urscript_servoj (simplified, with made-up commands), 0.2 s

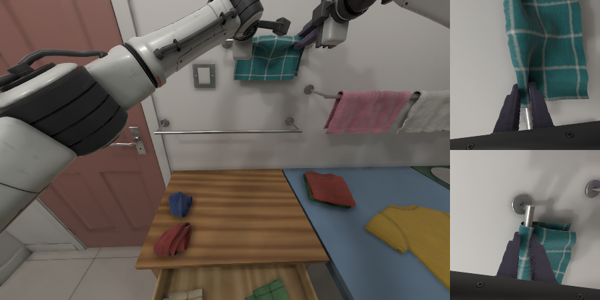R joints 121 30 -90 54 78 -50 -64, 774 -247 1400, 95 11 -31, -31 -1 -95, 16. L joints 111 -9 -73 40 33 -53 -36, 769 -66 1400, 98 -15 -10, -11 0 -99, 16. Torso joints 367. Base. Head 0 32. Camera 161 0 1358, 85 0 -53, 0 -100 0
right: servoj([2.1143, 0.5305, -1.5730, 0.9507, 1.3587, -0.8740, -1.1205])
right: rq_move(223)
left: servoj([1.9294, -0.1485, -1.2709, 0.7037, 0.5673, -0.9166, -0.6251])
left: rq_move(223)
set_torso([0.367])
set_base([0.000, 0.000, 0.0000])
set_head([0.0000, 0.5578])

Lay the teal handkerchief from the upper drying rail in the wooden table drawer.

right: servoj([2.1246, 0.5451, -1.5750, 0.9804, 1.3487, -0.8881, -1.0972])
right: rq_move(232)
left: servoj([1.9286, -0.1296, -1.2704, 0.7508, 0.5668, -0.9491, -0.6123])
left: rq_move(232)
set_base([0.000, 0.000, -0.0001])
set_head([0.0000, 0.5596])
